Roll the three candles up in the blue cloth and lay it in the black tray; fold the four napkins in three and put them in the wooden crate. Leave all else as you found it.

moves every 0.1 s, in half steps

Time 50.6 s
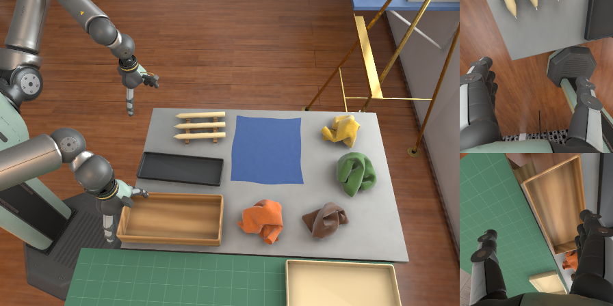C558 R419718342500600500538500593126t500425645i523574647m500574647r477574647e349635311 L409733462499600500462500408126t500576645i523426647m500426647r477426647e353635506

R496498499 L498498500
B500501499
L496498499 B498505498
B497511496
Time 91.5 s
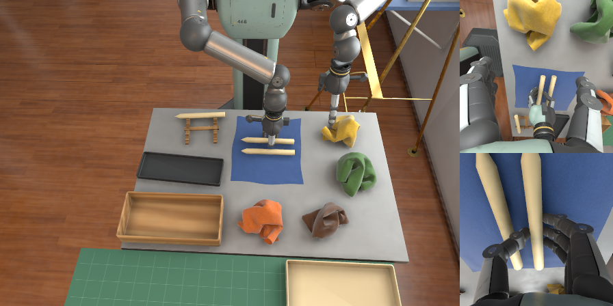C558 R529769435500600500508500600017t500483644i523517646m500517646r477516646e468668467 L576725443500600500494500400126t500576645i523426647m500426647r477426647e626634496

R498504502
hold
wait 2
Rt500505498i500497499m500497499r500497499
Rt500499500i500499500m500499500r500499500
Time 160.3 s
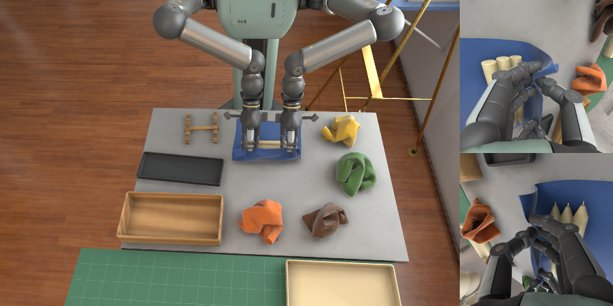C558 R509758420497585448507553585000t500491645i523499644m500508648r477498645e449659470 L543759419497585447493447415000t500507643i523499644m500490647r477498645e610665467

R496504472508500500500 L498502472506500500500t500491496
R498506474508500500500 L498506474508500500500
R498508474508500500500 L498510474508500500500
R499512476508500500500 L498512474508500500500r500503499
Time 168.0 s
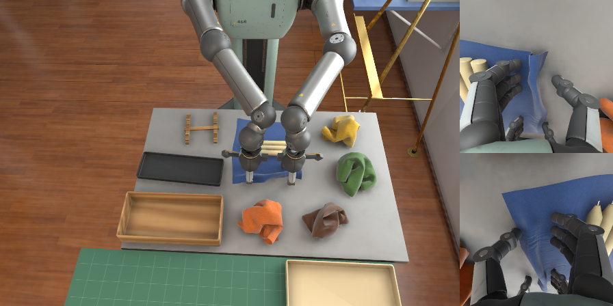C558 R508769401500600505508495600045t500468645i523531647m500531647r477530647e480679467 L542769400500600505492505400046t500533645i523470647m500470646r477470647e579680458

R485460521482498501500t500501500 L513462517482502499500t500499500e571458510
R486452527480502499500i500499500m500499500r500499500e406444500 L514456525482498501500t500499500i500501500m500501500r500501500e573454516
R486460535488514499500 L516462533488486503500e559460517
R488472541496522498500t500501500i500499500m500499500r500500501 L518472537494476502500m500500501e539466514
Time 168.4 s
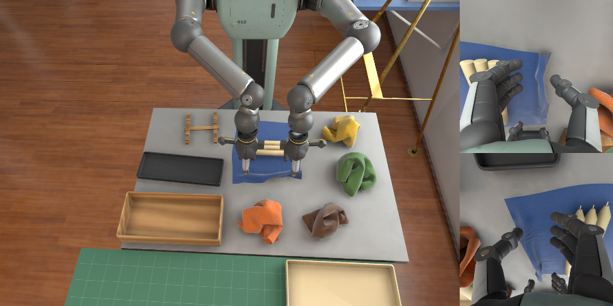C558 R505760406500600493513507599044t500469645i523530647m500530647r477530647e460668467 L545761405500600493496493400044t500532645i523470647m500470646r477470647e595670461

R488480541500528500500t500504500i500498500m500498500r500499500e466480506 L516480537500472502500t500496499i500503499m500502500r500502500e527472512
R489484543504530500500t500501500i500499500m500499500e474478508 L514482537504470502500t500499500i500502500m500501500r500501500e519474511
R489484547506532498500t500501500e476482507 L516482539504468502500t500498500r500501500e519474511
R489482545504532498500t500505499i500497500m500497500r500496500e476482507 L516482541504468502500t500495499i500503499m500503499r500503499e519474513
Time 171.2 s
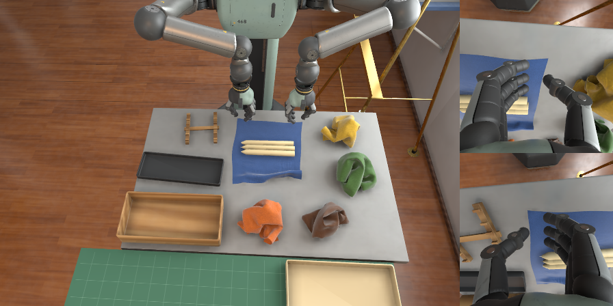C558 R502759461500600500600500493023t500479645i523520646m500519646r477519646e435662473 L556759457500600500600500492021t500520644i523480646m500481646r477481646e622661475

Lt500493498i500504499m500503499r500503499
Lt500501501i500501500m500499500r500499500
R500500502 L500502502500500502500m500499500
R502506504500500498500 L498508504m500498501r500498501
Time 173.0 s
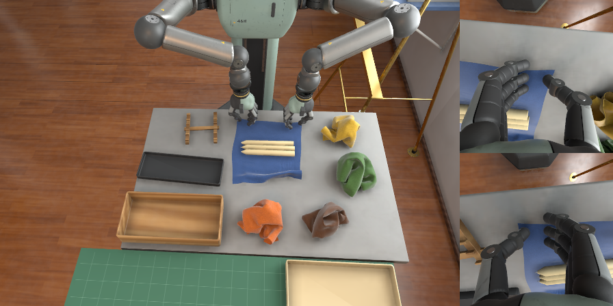C558 R505769463507600500599493492022t500480645i523520646m500519646r477519646e433669472 L555769458493600501600507493022t500520644i523481647m500480647r477481647e625668474

R500502500t500498501 L498504502
hold
L500504502t500503502
L500502502t500503501
Rt500497501 Lt500504501
R500504502
hold
hold
R498502502
hold
Rt500497501
Lt500504502
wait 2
Rt500500501i500498500m500498500r500499500 L500504502t500501500
R500504502t500503500 Lt500496499i500502500m500502500r500502500
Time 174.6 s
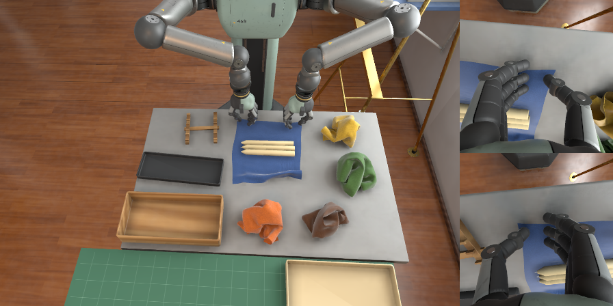C558 R505769463507600500599493493021t500480645i523519646m500519646r477519646e433669472 L555769458493600501600507493022t500520645i523481647m500480647r477481647e625668474

R502504502t500500501i500499500m500499500r500500501 L498504502t500499500i500501500m500501500r500501500
R504502502t500500501r500501500 L496502502
Rt500504499i500498500m500498500r500498500 Lt500496499i500502499m500502499r500502499
R502504502t500501500i500499500m500499500r500499500 L496502502t500500501i500501500m500501500r500501500
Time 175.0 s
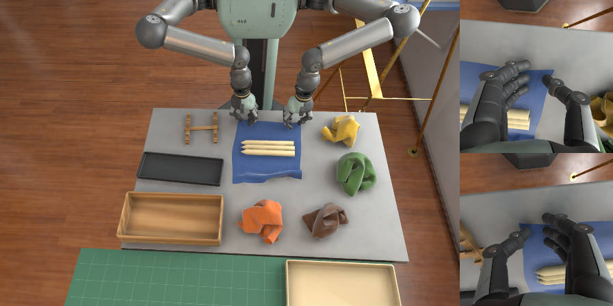C558 R506769463507600500599493493019t500482645i523518646m500518646r477519646e434669471 L554769458493600501600507493019t500518644i523483646m500482646r477482646e625668474

R504502502t500503500i500496500m500496500r500496500 Lt500497500i500504500m500504500r500504500
Rt500501500i500499500m500499500r500499500 L496502504t500498501
R504502502t500508498i500496499m500496499r500496499 L496502504t500498500i500501500m500501500r500501500
Rt500513495i500493498m500493498r500493498 L496502502t500501501i500501500m500501500r500501500
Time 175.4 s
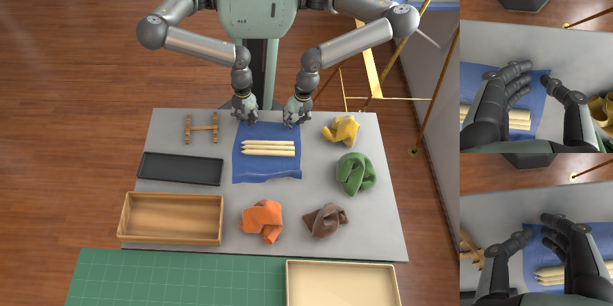C558 R507769463507600500599493493010t500487643i523514646m500514646r477515646e434669471 L554769458493600501600507493013t500515644i523485646m500485646r477485646e625669474

R502502502t500514494i500492497m500492497r500492497 L496502502t500498501i500503500m500503500r500503500
R502502502r500493498 L494500502t500499500i500501500m500501500r500501500
Rt500507498i500496499m500495499 Lt500495498i500503499m500503499r500503499
R502500502i500497500r500497500 L496502504t500499500i500502500m500502500r500502500
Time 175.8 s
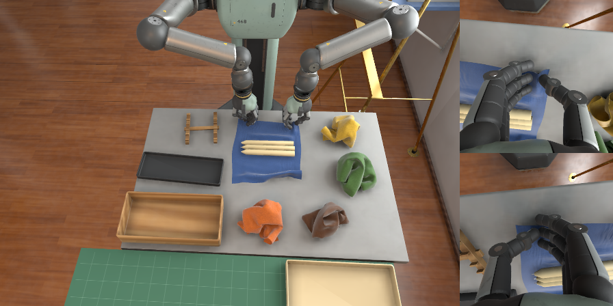C558 R507770463507600500599493493000t500497640i523507644m500510645r477507644e435669471 L553769458493600501599507493008t500512644i523488646m500487646r477487646e624669473

R504500502t500492505i500504503m500502502r500504503 Lt500497501i500504500m500504500r500504500
Rt500495505i500501503m500499502r500501503 L496500502
R502500502t500497504i500500502m500498501r500499502 L496502502t500498501i500504500m500504500r500504500
Rt500500502i500496501m500497501r500497501 Lt500497501i500504500m500504500r500504500
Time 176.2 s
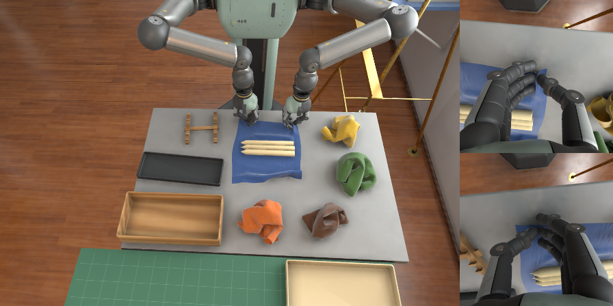C558 R508769463507600500599493492000t500494644i523508647m500509647r477508647e435669471 L552769459493600501599507493001t500509644i523492646m500491646r477491646e623669473

Rt500502501i500495500m500495500r500496500 L498504502t500497501i500504500m500504500r500504500
Rt500503501i500495500r500495500 Lt500497501i500505500m500505500r500505500
Ri500494500m500494500r500495500 Lt500501500i500505500m500506499r500505500
Rt500504501m500493500r500495500 Li500505500m500502499r500505500
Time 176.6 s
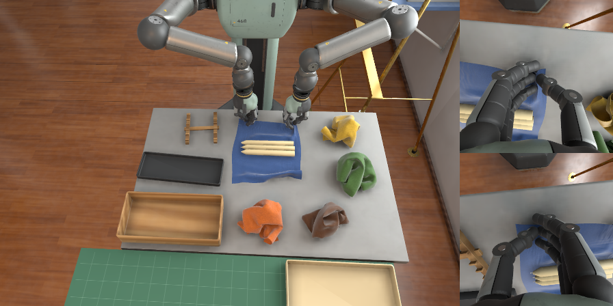C558 R508769463508600500599492492000t500495645i523502647m500508648r477503647e435669471 L552769459493600501599507493000t500509645i523497647m500491648r477496647e623669473

Rm500492499 Lt500498500i500501500m500503499r500501500
Rt500506497i500497498m500494497r500497498 L502504502500500500500t500492497i500502498m500506497r500502498
Rt500513493i500494497m500489495r500494497 Lt500486494i500504497m500509496r500505497
Rt500518490i500492496m500486494r500492496 Lt500484492i500506497m500511496r500507497
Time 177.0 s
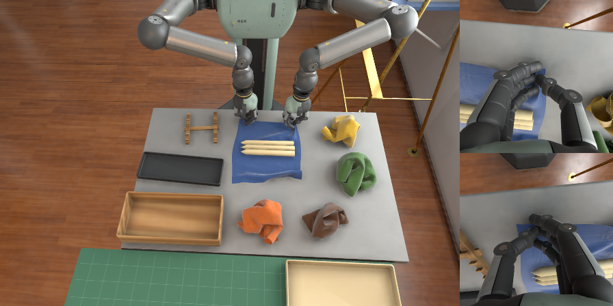C558 R508769463508600500599492493000t500496645i523497645m500508648r477497645e435669471 L552769459493600501599507493000t500507644i523501644m500490647r477498645e623669473

Lr500506497
hold
Rm500485494 L500504502
hold
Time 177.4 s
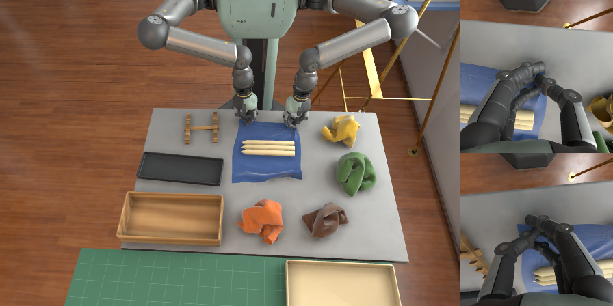C558 R508769463508600500599492493000t500498644i523492643m500509648r477492643e435669471 L552769459493600501599507493000t500507644i523504643m500490647r477501644e624669473

Lr500502499
hold
hold
hold
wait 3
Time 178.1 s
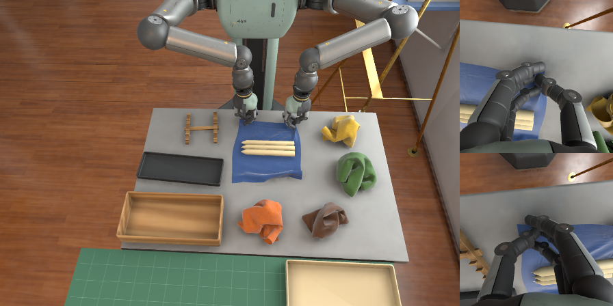C558 R508769463508600500599492493000t500498644i523492643m500509648r477492643e435669471 L552769459493600501599507493000t500507644i523504643m500490647r477501644e624669473

hold
hold
hold
hold
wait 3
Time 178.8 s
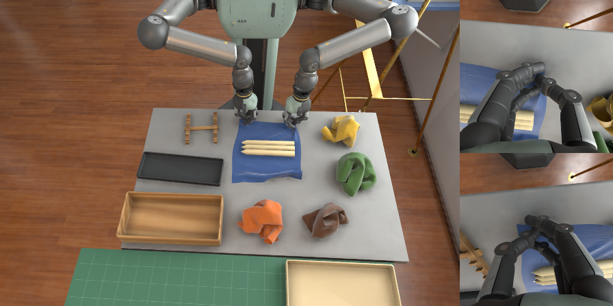C558 R508769463508600500599492493000t500498644i523492643m500509648r477492643e435669471 L552769459493600501599507493000t500507644i523504643m500490647r477501644e624669473

hold
hold
hold
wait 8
R500502502 L500500502
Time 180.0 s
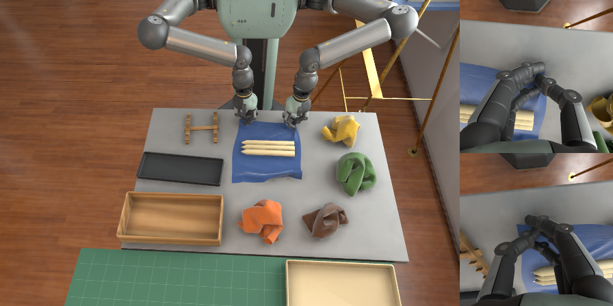C558 R508769463508600500599492492000t500498644i523492643m500509648r477492643e435669471 L552769459493600501599507493000t500507644i523504643m500490647r477501644e624669473

R500498502t500515492m500485494 L500498502
R498496502t500509494i500504501m500488495r500504501 L500496502m500513495
R498496502t500503498i500507503m500490496r500507503 L500494502
R498496500500500498500t500494501i500513504m500496498r500513504 L498494502
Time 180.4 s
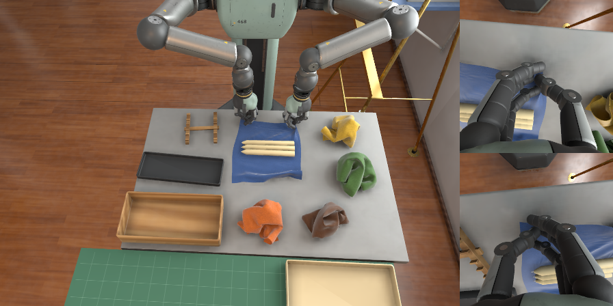C558 R508768462508600500599492493000t500497644i523497645m500510649r477497644e435669471 L552768458493600501599507493000t500506644i523504643m500489648r477501644e624668473

R498498500t500497501i500508503m500494498r500508503 L498494502
R498500500t500495500i500508501m500498498r500508502 L500494500
R500502500500500498500t500499500i500503501m500496499r500503501 L500494500
Rt500496499i500505500m500500498r500505500
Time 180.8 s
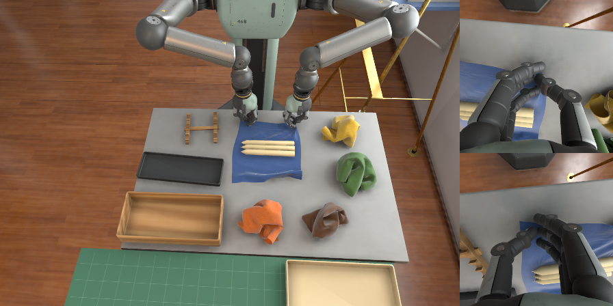C558 R508768462509600500599491492000t500493645i523505647m500508648r477505647e434669471 L552767458493600501599507493000t500506644i523504643m500489648r477502644e624668473

R498500502t500499500i500502500m500499499r500502500 L498496502
R498500502500500498500t500496500i500505500m500502499r500505500 L498494500
R498500500t500493500i500507500m500506500r500507500 L498494500
Rt500490500i500510500m500509500r500510500
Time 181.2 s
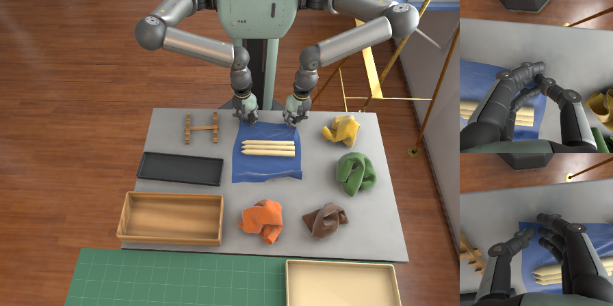C558 R508769462510599500599490492006t500488645i523511646m500511647r477511646e433669471 L552767458493600501599507493000t500506644i523504643m500489648r477502644e624667473

Rt500488500i500511500m500511500r500511500 L500498502
Rt500489500i500510500m500510500r500510500
Rt500490500
Rt500492500 Lt500486493
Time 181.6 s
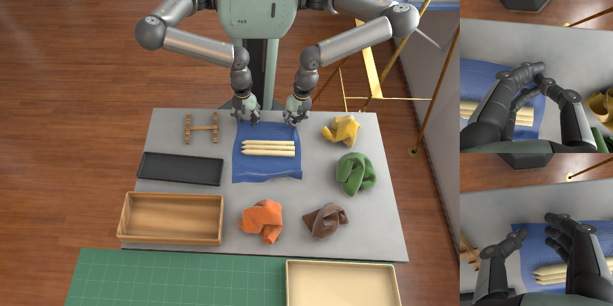C558 R508769462510599500599490492026t500478645i523521646m500521647r477521647e433669471 L552767458493600501599507493000t500506644i523504643m500489648r477503643e624667474

Rt500493500
hold
Rt500496501 Lr500501500
hold
Rt500498501
Rt500499501
hold
Rt500499501
Rt500500501
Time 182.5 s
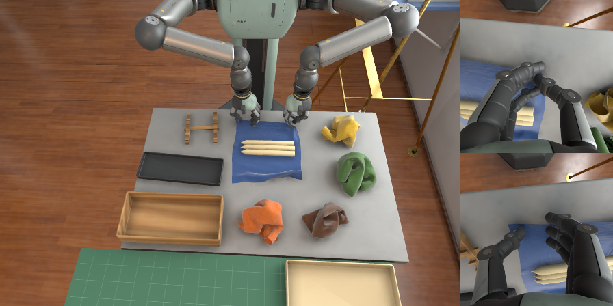C558 R507768462510600500599490492031t500474645i523523647m500523647r477523647e433669471 L552767458493600501599507493000t500505644i523504643m500489648r477503643e624667474

hold
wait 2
R500502502498500502500
R500504502498500508500t500500501
R502504502499500510500t500500501
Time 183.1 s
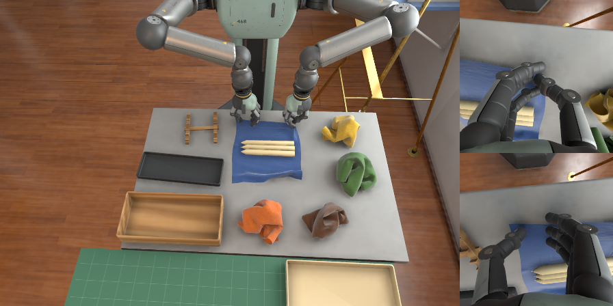C558 R507768462508600499599492492030t500475645i523523647m500523647r477523647e435669471 L552767458493600501599507493000t500505644i523504643m500489648r477503643e624667473

R502504502500500508500t500499500
R502504502500500504500
hold
Rt500499500
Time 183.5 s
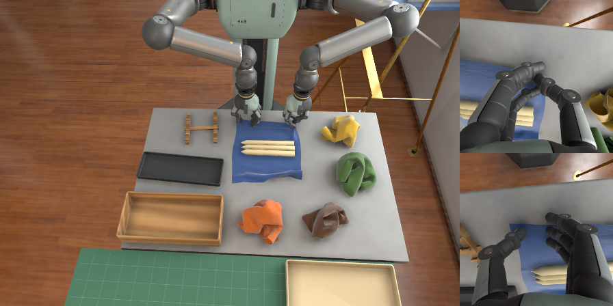C558 R508769462503600500600497492030t500475645i523523647m500523647r477523647e439668470 L552767458493600501599507493000t500505644i523504643m500489648r477503643e624667473

Rt500501500
R498502502500500500500t500500501
Rt500500501
R500504502t500499500
Rt500499500
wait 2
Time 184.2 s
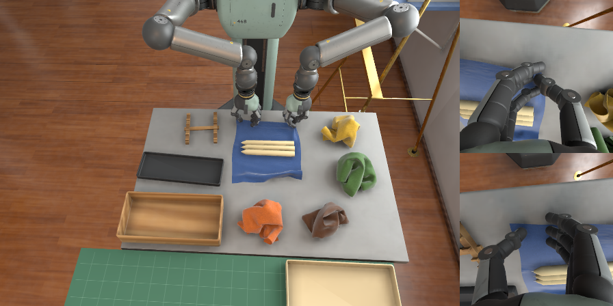C558 R508769462502600500600498492030t500475645i523523647m500523647r477523647e439668470 L552767458493600501599507493000t500505644i523504643m500489648r477503643e624667473

hold
hold
hold
hold
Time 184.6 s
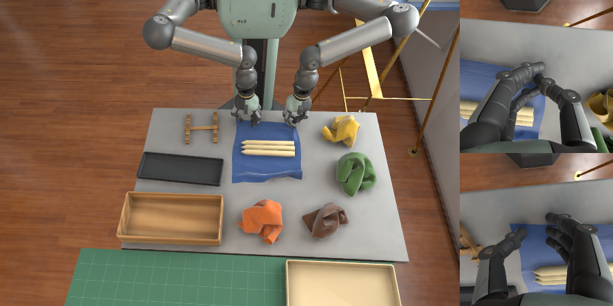C558 R508769462502600500600498492030t500475645i523523647m500523647r477523647e439668470 L552767458493600501599507493000t500505644i523504643m500489648r477503643e624667473

Rt500503500i500497500m500496500r500497500
R502504502t500505500i500495500m500494500r500495500
R506504502
R506504502t500504500i500495500m500494499r500495500
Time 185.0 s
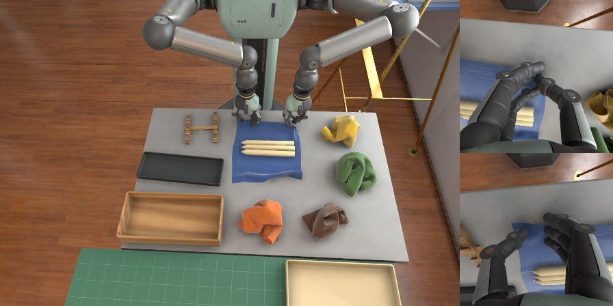C558 R508769462502600500600498492023t500479645i523519647m500519647r477519647e440668470 L552767458493600501599507493000t500505644i523504643m500489648r477503643e624667473

R504504502t500504500i500495500m500494499r500495500
R504504502t500504501i500495500m500494500r500495500
R504504502i500495500r500495500
R504504502t500504501i500495500m500495500r500495500
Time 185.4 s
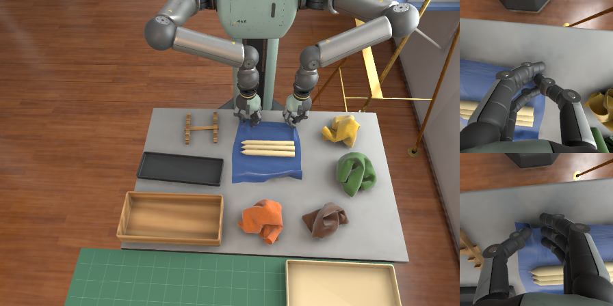C558 R509769462502600500600498492014t500483645i523513647m500514647r477513647e441668469 L552767458493600501599507493000t500505644i523504643m500488648r477503643e624667473

R504504502t500504500i500495500m500494500r500495500
R504504502t500505500i500495500m500494500r500495500
R504504502t500505500i500495500m500494499r500495500
Ri500495500m500493499r500495500
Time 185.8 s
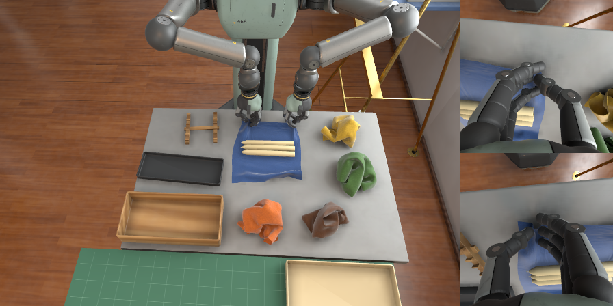C558 R510769462502600500600498492005t500488645i523508647m500510647r477508647e442668469 L552767458493600501599507493000t500505644i523504643m500488648r477503643e624667473

Rt500505500i500495500r500495500
Rt500505500i500495500m500498499r500495500
Rt500505500i500495500r500495500
Rt500503499i500498499m500496499r500498499
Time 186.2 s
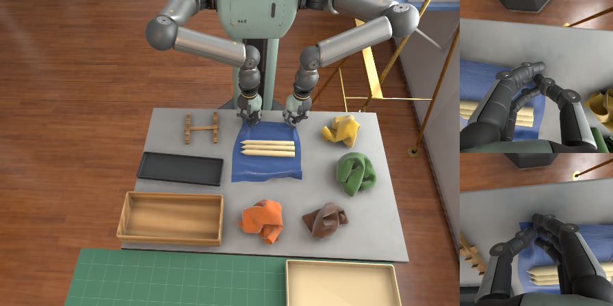C558 R511769461503600500600497492001t500491645i523502647m500510647r477503647e442668469 L552767458493600501599507493000t500505644i523504643m500488648r477503643e624667473

Rt500508496i500496497m500491497r500495497
Rt500514493i500493497m500487496r500492496
Rt500516492i500493497m500487495r500492496
hold
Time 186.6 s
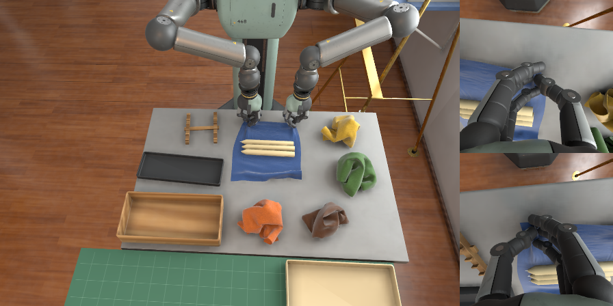C558 R511769461503600500600497492000t500493645i523496644m500510647r477498645e442668469 L552767458493600501599507493000t500505644i523504643m500488648r477503643e624667473

Ri500498499
hold
Rr500497499
R498502502
R496496500500500498500 L500492500
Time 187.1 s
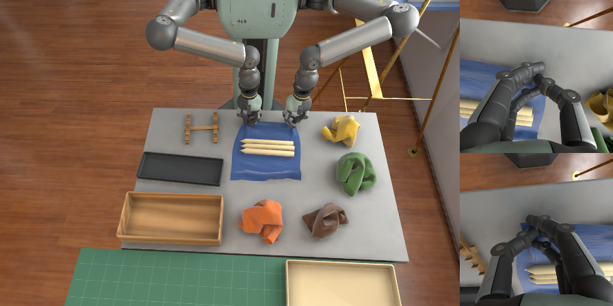C558 R510769461503600500600497492000t500493644i523494643m500510648r477496644e442668469 L552767458493600501599507493000t500505644i523504643m500488648r477503643e624667473

R496488498502500496500 L500486498500500502500
R496478496502500494500m500486495 L500480496502500504500
R494470492502500492500 L502478494502500504500
R493464490503500490500 L504474492502500504500
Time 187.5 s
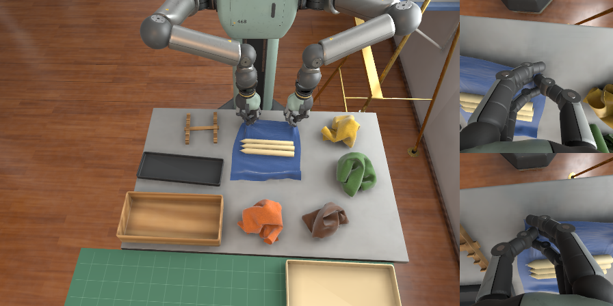C558 R510765460507600501599493493000t500494644i523494643m500511648r477495644e437667471 L553763457490600502599510493000t500505644i523504643m500488648r477503643e626666475

R493462488503500490500 L501472490504500506500
R493462484504502492500 L501470488504500506500
R495466482504502492500m500485494 L501472484502500504500
R497468478504500494500 L501470480502500504500
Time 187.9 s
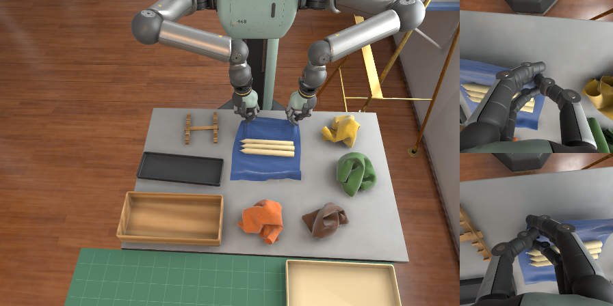C558 R509757457514599503599486491000t500495644i523494643m500511648r477494643e431665473 L553757454487599505599514493000t500505644i523504643m500488648r477503643e628665477

R497470478504500496500 L499472478504500504500
R497470476502500496500 L499472478504500504500
R496472474502500496500 L499474476504500504500
R496474470504500498500 L498476474e484486495
